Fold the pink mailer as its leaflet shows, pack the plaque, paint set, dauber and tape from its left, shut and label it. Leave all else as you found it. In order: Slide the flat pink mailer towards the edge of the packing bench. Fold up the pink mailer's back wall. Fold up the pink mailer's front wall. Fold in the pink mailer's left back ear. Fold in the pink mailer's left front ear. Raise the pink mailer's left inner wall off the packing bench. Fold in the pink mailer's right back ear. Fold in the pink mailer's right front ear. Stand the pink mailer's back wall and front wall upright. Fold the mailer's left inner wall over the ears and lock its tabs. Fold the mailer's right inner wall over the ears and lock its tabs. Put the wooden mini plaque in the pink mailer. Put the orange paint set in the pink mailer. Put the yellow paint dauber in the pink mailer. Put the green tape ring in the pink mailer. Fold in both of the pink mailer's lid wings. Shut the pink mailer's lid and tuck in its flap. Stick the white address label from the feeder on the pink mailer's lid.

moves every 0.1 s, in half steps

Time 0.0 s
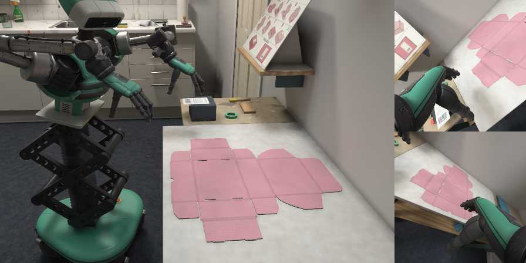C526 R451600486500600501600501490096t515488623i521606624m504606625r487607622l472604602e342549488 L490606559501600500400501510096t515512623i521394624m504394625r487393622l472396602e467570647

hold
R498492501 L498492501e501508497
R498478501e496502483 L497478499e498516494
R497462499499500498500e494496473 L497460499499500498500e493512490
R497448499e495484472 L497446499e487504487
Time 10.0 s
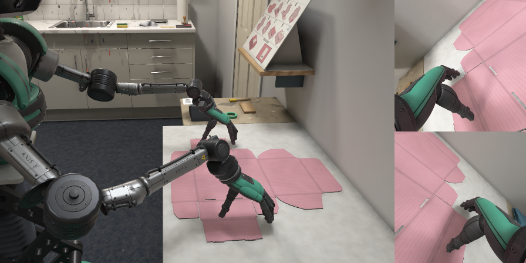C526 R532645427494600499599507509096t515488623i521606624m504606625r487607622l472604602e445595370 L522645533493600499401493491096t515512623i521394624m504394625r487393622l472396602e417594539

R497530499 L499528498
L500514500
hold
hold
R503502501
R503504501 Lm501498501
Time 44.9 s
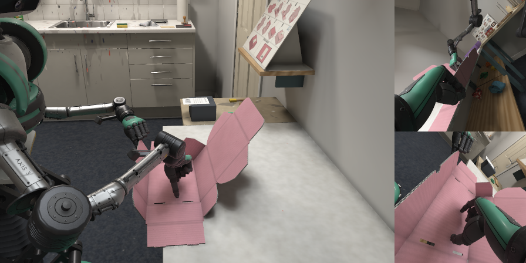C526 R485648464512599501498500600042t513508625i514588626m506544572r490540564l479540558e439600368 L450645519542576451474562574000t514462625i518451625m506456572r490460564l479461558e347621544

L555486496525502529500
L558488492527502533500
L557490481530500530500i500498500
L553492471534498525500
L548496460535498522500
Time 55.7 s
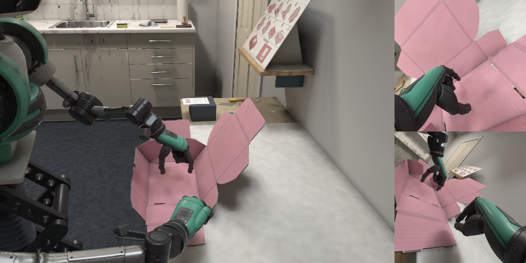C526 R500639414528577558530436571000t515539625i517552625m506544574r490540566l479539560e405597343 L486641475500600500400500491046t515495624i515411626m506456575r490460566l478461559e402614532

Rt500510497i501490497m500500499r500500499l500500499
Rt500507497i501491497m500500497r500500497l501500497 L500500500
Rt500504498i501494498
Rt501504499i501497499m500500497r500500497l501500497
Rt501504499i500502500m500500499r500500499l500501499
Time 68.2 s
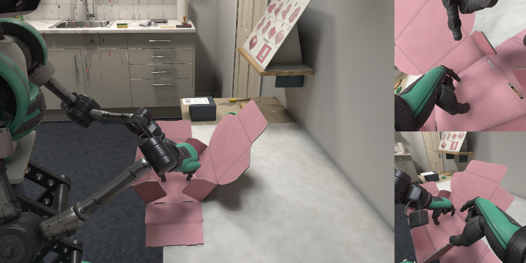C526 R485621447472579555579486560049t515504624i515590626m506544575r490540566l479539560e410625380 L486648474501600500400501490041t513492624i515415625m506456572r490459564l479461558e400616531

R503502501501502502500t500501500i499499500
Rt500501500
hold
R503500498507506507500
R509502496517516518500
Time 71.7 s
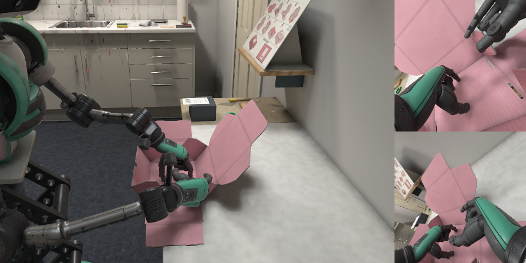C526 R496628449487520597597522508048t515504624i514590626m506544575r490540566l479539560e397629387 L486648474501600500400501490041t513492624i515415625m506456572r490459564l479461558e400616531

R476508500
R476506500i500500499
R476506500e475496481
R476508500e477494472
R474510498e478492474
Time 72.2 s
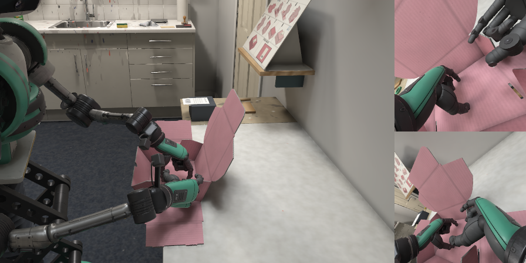C526 R491628449488520597597521508048t515504624i516589625m506544575r490540566l479539560e390628384 L486648474501600500400501490041t513492624i515415625m506456572r490459564l479461558e400616531

R476512500e475494485
R476514500
R477516501
R478516500i498501500 L498508501
R487514499i497502500 L500488500t502503500i500497500m500500501r500500501
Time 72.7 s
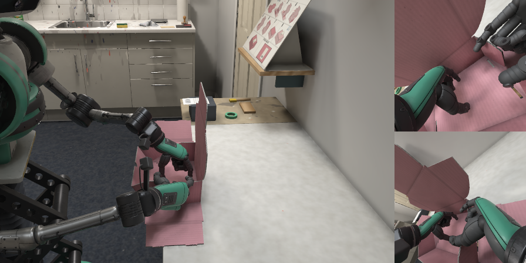C526 R484631449488520597598521508047t515504624i516588625m506544575r490540566l479539560e384627382 L486648474501600500400501490041t513492624i515414625m506456572r490459564l479461558e400615531

L500464500t502497500i500504500m500500502l500500501e513490505
L503444501t501490500i500511500r500500501
R501506502 L501442502t500495500i500506500
Ri496504499 L502444499t500496500i500505500
L499448498500502500500t500497500i500505500
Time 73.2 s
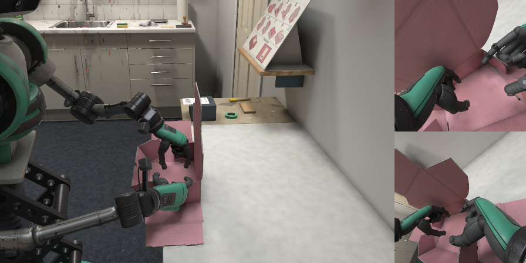C526 R484631449488520597598520508047t515504624i516587626m506544575r490540566l479539560e383627382 L485634474501600500400501490032t515486624i515421625m506456574r490459566l478461559e404613531

Ri496505499 L491458497499514496500t500497500i500505500
L482472495500524493500t500497500i500504500
L477478494498530489500t500496500i500504500
Ri496505499 L474480494498530489500t500496500i500504500
L472482495498530489500t500496500i500504500
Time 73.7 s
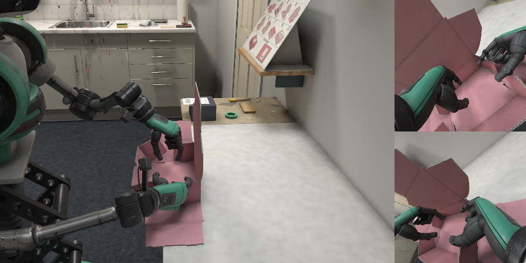C526 R484631449488520597598520508047t515504624i515589626m506544575r490540566l479539560e383627382 L480627473508600499401508512023t515481624i515428625m506456574r490459566l478461559e401612537

Ri497505498 L470482491498532489500t500496500i500504500
Ri497505498 L463486489498532489500t500496500i500504500
L454490485499532491500t500496500i500504500
L442498482497532492500t500496500i500504500e465498538
Ri497507499 L432502478496532493500t500496500i500504500e459498540
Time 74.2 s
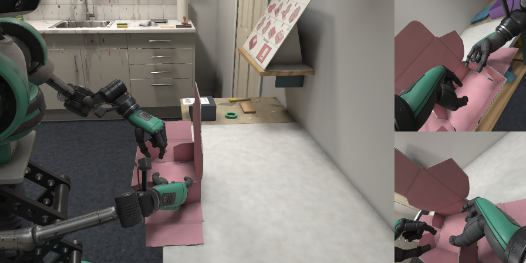C526 R483631449488520597598520508047t515504624i515588625m506544575r490540566l479539560e383627382 L468624469516598494410517539015t515475624i515434625m507456574r490459566l478461559e394612546

Rm499499499 L428504479495532496500t500496500i500504500
Ri497507499 L429504478495532496500t500496500i500504500
L428510476497532495500t500496500i500504500
L432518474496530493500t499496500i500504500
L453542474497522495500t499496500i500504500
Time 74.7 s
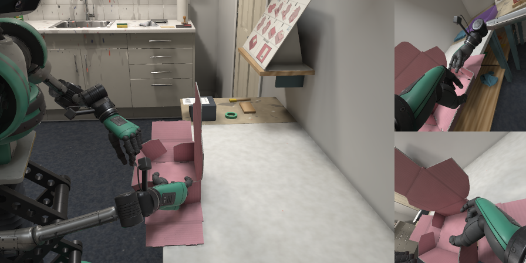C526 R483631449488520597598520508048t515504624i515590625m506543574r490540566l479539560e383627382 L450627463519597486424524561006t515470624i516440625m507456574r490459566l478461559e382612554

L479564476497512499500t500496500i501505500
Rm501500500 L507552486499506503500t500496500i500505500
L524522496502504503500t500495500i500505500
Rm501501500 L533502502503504505500t500496500i500505500
L533498502t500495500i501505500
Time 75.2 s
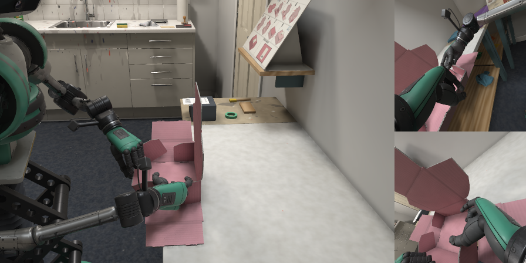C526 R483631449488520597598520508048t515504624i515590625m507543574r490540566l479539560e383627382 L453635460516598486427521565000t515463624i516447626m506456574r490459566l478461559e382613553

Rm500501501 L534496501502502503500t500495500
L534498504505504504500t500495500
L534498504t500497500i500502500
L531498503502504503500t500494498i500505498m500500499r500500499l501500499
R502512499501500497500i497504499 L523500502m500500497r500500498l501499498
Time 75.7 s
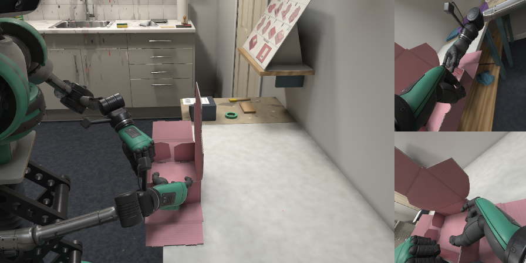C526 R483631449488520597598520508048t515504624i515590625m506544574r490540566l479539560e383627382 L460634461513598488429518568000t515461625i517449625m506456574r490459565l479461559e389611551

R502516499501500487500 Lr500500497l501500497
R503518501500500483500e493498497 Lm500500497r500500497
R502516499502500482500m499499500e497494485 Lm500500497r500500497l500500498
R502516499502500482500e497496492 Lr500499498
R503516498502500484500i498502499 Li501504499m500500498l500499499
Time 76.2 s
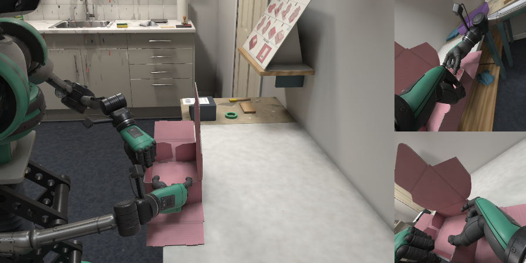C526 R484633449492521597600502508048t519504625i514591625m506543575r490540566l479539560e382626381 L461635461513598488429518568000t515460624i517449625m507456569r490459561l479461556e390611551

R502514499500500490500t497501500i499501499
Rt495506500i500494500m501500499r500500499l500500499 Lt501496499
R500512500t494511500i501489501m501500497r500500497l500500497
Rt494506500i501492501l501500497 Lt501496498
Rt493500500i500497500m500500497r500500497
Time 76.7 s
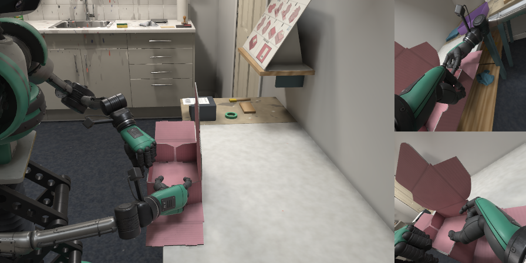C526 R484633449492521597600500508034t522514625i516582626m506543572r490540563l479539557e381627382 L461635461513598488429518568000t515461625i517449625m507456568r490459561l479460555e390611551

Rt493495500i499502500m500500497r500500497l501501497 L500500500
Rt493495500i499503500r500500498l500500498 L493500504501502502500t500497499i500502499
Rt493494500i499504500m500500499r500501500l500501500 L474506518502508503500t500507501i499491502m500500502r500500501l500500501
R501508502m500500502r500500502l500500503 L455510540502516503500t500524501i498472502m500500504r500501503l500500502
Rt493491499i499508499m500499504l500500503 L456510574501526502500t500533500i498464502m500500506r500502504l500500503
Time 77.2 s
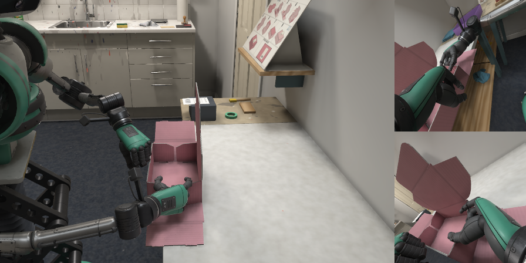C526 R484633449492521597600500508039t522510625i516585626m506543570r490540562l479540556e381627382 L456636465511599489432516572004t515468625i516442627m507456570r490459562l479460556e386609555

R501508502t493491499i499508499r500500502l500500503 L467504602500532500500t500528499i499468498l500500502
R501508502t492491499i499508499m500500503r500500502l500500502 L475500616497536499500r500500502l500500502
Rt490492499i498506499m500501503r500500502 L479500618496534501500
Rt489494498i498505499m500502503r500500502 L481502619491528497500r500499501
Rt488495498i497504499 L484504619487520495500l500501501
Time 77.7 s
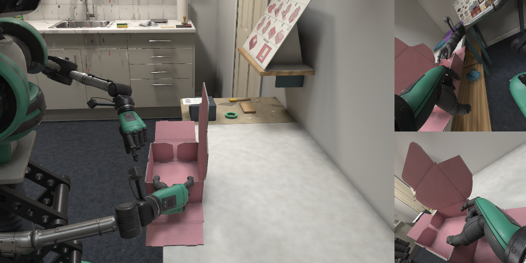C526 R485633449492521597600500508052t521501625i516592625m506543575r490540565l479539559e382627382 L449636492509598483455519587048t515496624i515410625m507456574r490460566l478460559e370591574

Rt487497498 L491506622483512492500t500499500i500501500
Rt486497499 L494506623477506491500
Rt485498499 L496508623473500489500
Ri497501500m500500499 L500512621469498487500l501500500
Rt485500498 L506518612464492483500
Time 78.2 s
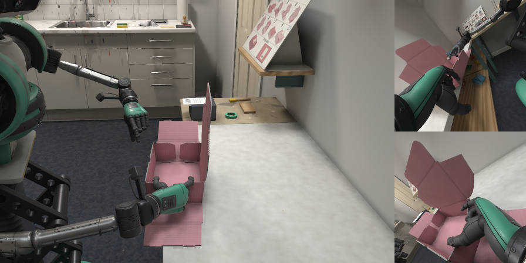C526 R485633449492521597600500508055t518499624i515594625m506544575r490540566l479539559e382627382 L447638525518590461463543582047t515495624i515411625m507456574r490460566l479461560e355581579

Rt491501499i499498500 L511522599460488481500
Rt496509501i500490501m500499498r500500499l500500499 L515526586459484479500
Rt498517500i501481500m500500497r500500497l500500497 L522526572462484480500e504574466
Rt497518500i500482500m500500497l501500497 L544518543477490487500e524580460
Rt496508500i500493500m500500497r500500497 L564508517e547570463
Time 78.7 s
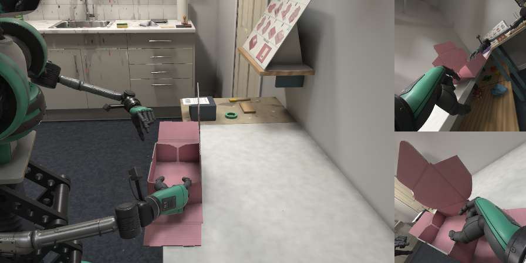C526 R484634449492522597600500508029t521516625i516576626m506544572r490540563l479539557e382627382 L455642541536572440464570562047t515495624i515411625m507456574r490460566l479461560e354595572

Rt495498500i499504500m500500497r500500497l501501498 L576498502e563548472
Rt494494500i499509500m500500497l500500498 L575498500
Rt494493500i499509500m500500497r500500497l500500498 L574498503
Rt494493500i499508500m500500497r500501498l500501498 L569494499501502502500
Ri499506500m500500498l500501500 L550472481504512502500
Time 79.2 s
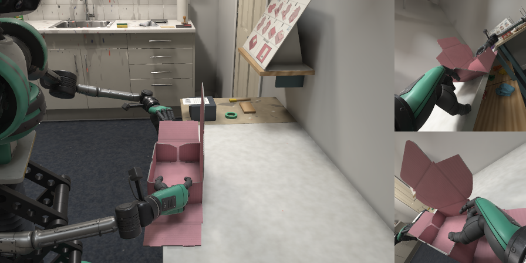C526 R485633449493521597600500508040t521510625i516584626m506544567r491540559l479540554e382627382 L473640541534572440464569563047t515495624i515411625m507456574r490460566l479461560e372603566

Rt495494499i499505499m500500501r499501501l500500501 L530450465507522503500
Ri499505499r499500502l500499502 L520438458508528502500
Rt495495499m500499503r500500503l500499502 L517438454507530503500
Rl500499502 L518444449507532503500e557478495
Ri499503500m500500502r500500502 L518456442504532502500e561480487
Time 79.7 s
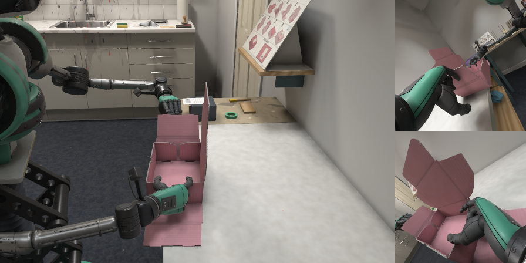C526 R485633449492521597600499508045t522506625i516587626m506543570r490541562l478539556e382627382 L477626529517577438481564574046t515495624i515412625m507456574r490460566l479461560e385599565

Rm500500502l501500501 L517472433503532501500
Rr500500501l501500501 L516486427500528500500
Rr500500501 L513498423500522500500i499499500
Ri498502499m500500501l500500501 L512506424500516500500
Rr500500501 L510518426500510500500i499498500
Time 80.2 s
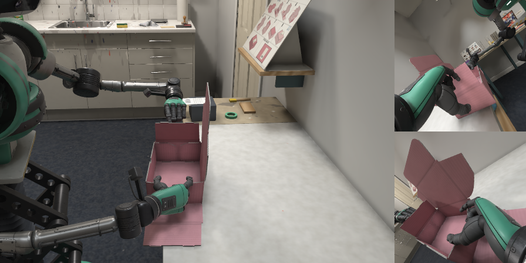C526 R485633449492521597600499508046t522505625i517589626m506543572r490541564l479539558e382627382 L479624511504577436496564577046t515495624i515412625m507456574r490460566l479461560e398598558

L506526433i500498500
L502522457
Li500497500
hold
hold
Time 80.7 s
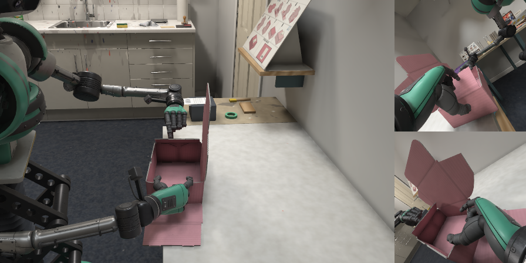C526 R485633449492521597600499508046t522505625i517589626m506543572r490541564l479539558e382627382 L480627504503577436497564577047t515495624i515410625m507456574r490460566l479461560e399601555

Rt493497500
L502502496t500498500i500502500
L504508492506502501500t501494500i501504500m500500499
L507512486510504500500t501484500i501514500m500500497r500500498l500500498
L508514483513506501500t502471496i502529497r500500497l500500497
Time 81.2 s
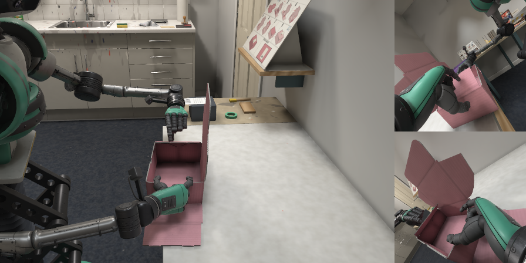C526 R485633449492521597600499508047t522504625i517589626m506543572r490541564l479539558e382627382 L480629502502579439498561579034t516485624i515416626m507456573r490460565l479461559e400600554

L506516484514506500500t501471495i502531496m500500497l501500497e518488498
L505514487517504500500t499509501i499495500m500500502r500500502l500500502
L507510488522502500500t499512501i499487501r500500502l500500502
L508510490524500500500t499519501i499479501
L508510494524500500500t500504500i500493500r500500501
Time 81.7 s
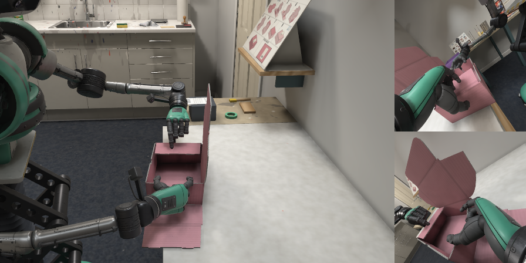C526 R485633449492521597600499508047t522504625i516589626m506543572r490541564l479539558e382627382 L482632500500588453500547588039t515490624i515416625m507456574r490460565l479461559e403597554

L507510496524500500500i500495500
L506508498523500499500t500495500i500502500
L506510498522500500500i500505500
L507510500522500500500t500495500
L507510500523500502500t500499500i500502500
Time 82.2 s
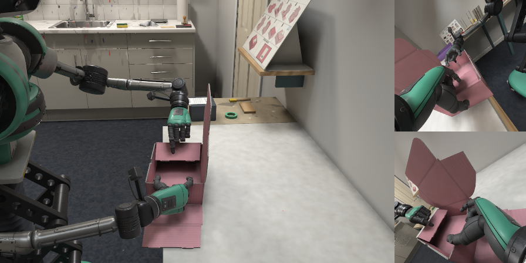C526 R485633449492521597600499508048t522504625i516589626m506543572r490541564l479539558e382627382 L483634500500596472500528596033t515485624i515417625m507456574r491460566l479461559e406594554

L507508500523500502500t500494500i500507500m500500499r500500499l500500499
L508510502522500500500m500500498r500500498
L508510502522500500500t500494500i500508500m500500497r500500497l500500498
L508508504522500500500t500496500i500507500
L506506506519500499500t500495499i500508499
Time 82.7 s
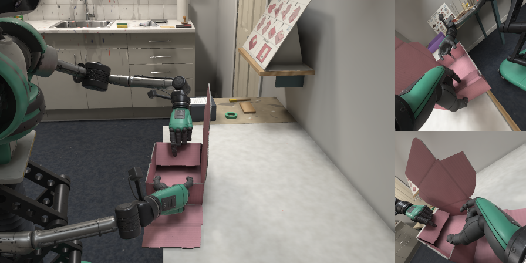C526 R485633449492521597600499508048t522504625i516589626m506543572r490541564l479539558e382627382 L484636501500599490500510599025t515478624i516421625m507456571r491460563l479461557e409591554

L507506507516500499500t500496499i500509499
L507506507514498500500t500496499
L506506508510498500500t500497500i500508500
L503504508506500501500
L501502509504500499500t500498500i500508499
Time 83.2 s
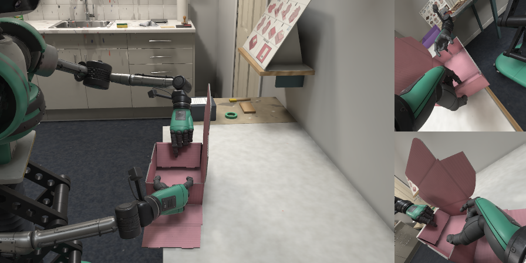C526 R485633449492521597600499508048t522504625i516589626m506543572r490541564l479539558e382627382 L485637502500600499500501600018t515473624i515424626m507456571r491460563l479461557e410590553

L502502511504500499500
L502500511
L501498509
hold
L502498506
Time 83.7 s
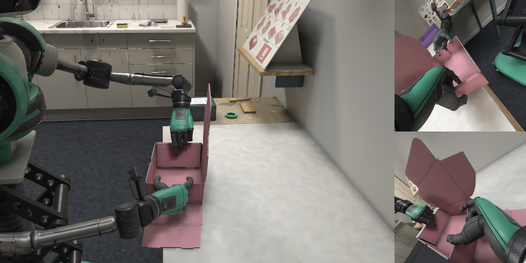C526 R485633449492521597600499508048t522504625i516589626m506543572r490541564l479539558e382627382 L485637504501600500500500600017t515472623i515425625m507456571r491460563l479461557e410589554

hold
hold
hold
hold
hold
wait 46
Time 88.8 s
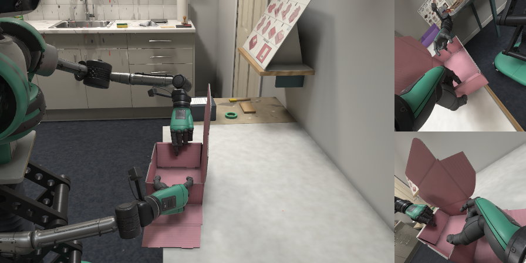C526 R485633449492521597600499508048t522504625i516589626m506543572r490541564l479539558e382627382 L485637504501600501500499600017t515472623i515425625m507456571r491460563l479461557e410589554

L501500504491500501500
L502500506481500501500
L501500509474500501500t500498500i501507500e489510505
L501500509471500500500e489512505
L501500509468498500500t500498500i501508499e488514501
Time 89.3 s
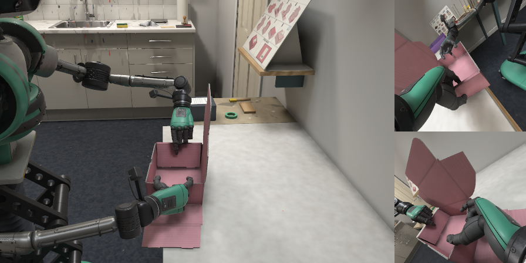C526 R485633449492521597600499508048t522504625i516589626m506543572r490541564l479539558e382627382 L485637504500598483500517598015t515471623i515426626m507456571r491460563l479461557e408591554

L502500506468498500500t500497499i501509498e489518495
L502500506468500500500t500496499i501511498
L500504507470500501500t500495499i501511498
L500502507470500501500t500495499i501511498m500500499r499499499l500499499
L501502509468500500500t500495499i501512498
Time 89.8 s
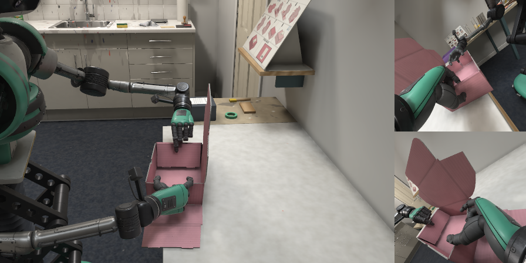C526 R485633449492521597600499508048t522504625i516589626m506543572r490541564l479539558e382627382 L485636504500590457500543590007t516465622i515430625m507456570r490459563l478460557e407595552

L500502507476500500500t501495499i502513497
Lt501494499i502513497m500500499r500500499
Lt501493498i502514496l501500499
L501500502t501492498i502516496
Lt501491497i502516496r500500499
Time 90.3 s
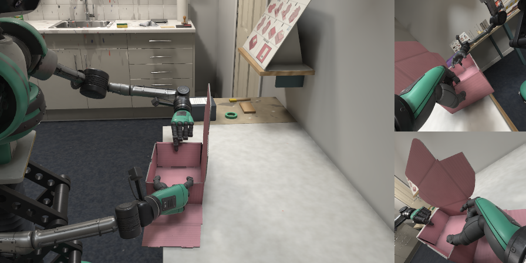C526 R485633449492521597600499508048t522503625i516590626m506543572r490541564l479539558e382627382 L485636504500587451500549587002t516463622i516434625m507456569r490459562l479460555e407597551

Lt501489496i502517495m500500499
Lt501488496i502517495
Lt501487495i502518494
Lt501485495i502519494r500499499l500500499
L501500502500500500500t502484494i503520493m500500499
L501500502506500501500t502482493i503522492r500499498
L502500499514500500500t502481492i504524491m500500498l500499499
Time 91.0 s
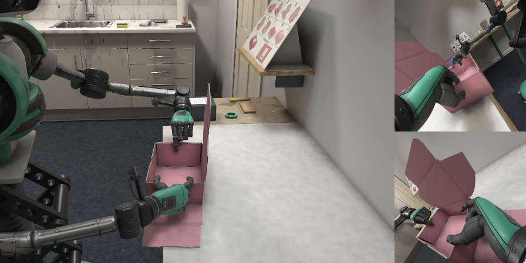C526 R485633449492521597600499508048t522503625i516590626m506543572r490541564l479539558e382627382 L485636504500588452500548588000t516461622i516436625m507456568r490458560l479460554e407597551

L501500497524500500500i504525490m500499498r500499498l500499498
L502500496532500500500i504524491m500500497r500499498
L502502496534500501500t502485494i503521493m500499497r500499498l500499498
L502502496536500500500t502487496i503517495r500499498
L501504497536500500500t501490497i502513496e508476512
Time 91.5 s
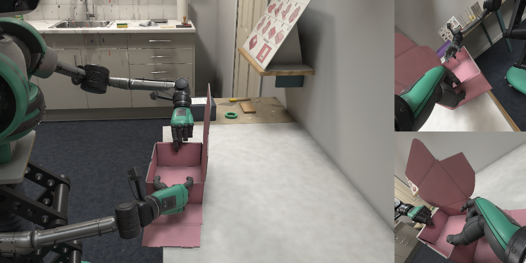C526 R485633449492521597600499508048t522503625i516590625m506543572r490541564l479539558e382627382 L485636504500597476500524597001t516462623i515437625m507455564r490457557l478458552e408593554

L501506497536500500500t501492497i502510497m500500499l500500499
L502508499534500501500t500494498i501507498
L503510501527500501500t500496499i501505499
L501508502t501494498i501506499
L501508504506500501500t501490496i502511497
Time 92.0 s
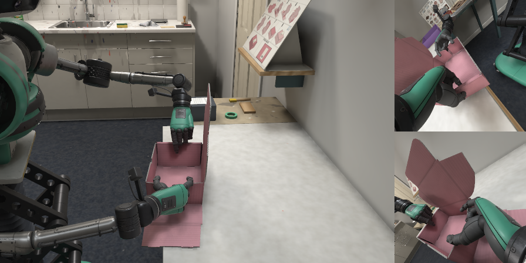C526 R485633449492521597600499508049t522503625i516590625m506543572r490541564l479539558e382627382 L485636504501600499500501600003t516463623i515436625m507455563r490457556l478458551e410588554

Lt501489496i502512497
Lt502478490i504525491m500500501r500501500l501500501
Lt504468482i506536482
L501508504494500502500t504467482
L500508507484500501500t505466481i507537481
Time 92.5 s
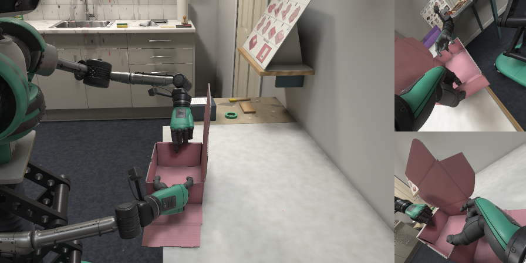C526 R485633449492521597600499508049t522503625i516590625m506543572r490541564l479539558e382627382 L485636504500600496500504600000t516461623i516436625m507455564r490458557l478458552e410588554

L500506507474500501500t505466480
L500506507471500500500t505465480i507538480
L500506507471500500500t505465479i508539479r499499500
L501504504471500500500i508541477l500500499
L501504504470500501500t505466479i509542476m500500499r500499499
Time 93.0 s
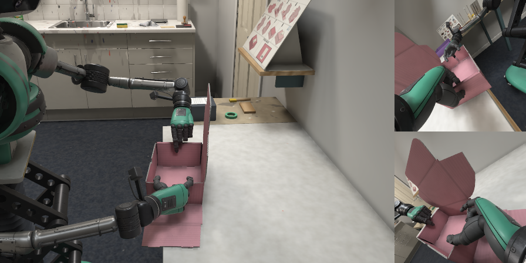C526 R485633449492521597600499508048t522503625i516590625m506543572r490541564l479539558e382627382 L485636505501597475500525597000t516459621i515435625m507455564r490457557l478458552e407593554

L501502504470500501500
L501502502470500501500
L501500502468500500500t505469481i509544475
L502500499476500500500
L501500497t505471483i509546474
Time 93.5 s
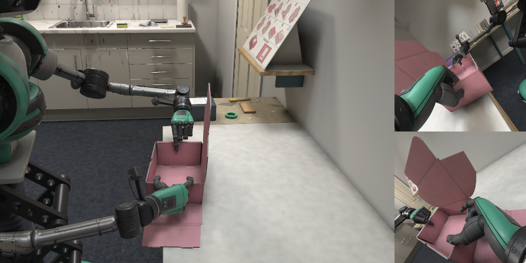C526 R485633449492521597600499508048t522503625i516590625m506543572r490541564l479539558e382627382 L485636505500587451500549587000t515455619i515433626m507455563r490457556l478458551e407597551

hold
hold
Lt505473484i509547472
hold
hold
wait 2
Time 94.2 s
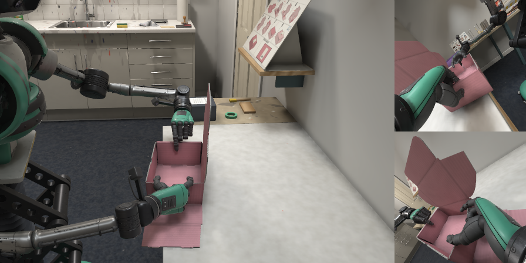C526 R485633449492521597600499508048t522503625i516590625m506543572r490541564l479539558e382627382 L485636505500587451500549587000t515455619i515433626m507455563r490457556l478458551e407597551

hold
hold
hold
hold
hold
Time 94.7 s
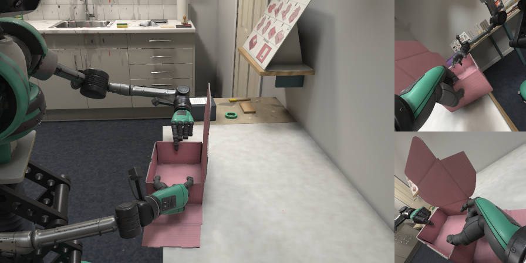C526 R485633449492521597600499508048t522503625i516590625m506543572r490541564l479539558e382627382 L485636505500587451500549587000t516455619i516435625m507455563r490457556l478458551e407597551

Lt505473485i509544474
hold
hold
Lt505471483i508539477
hold
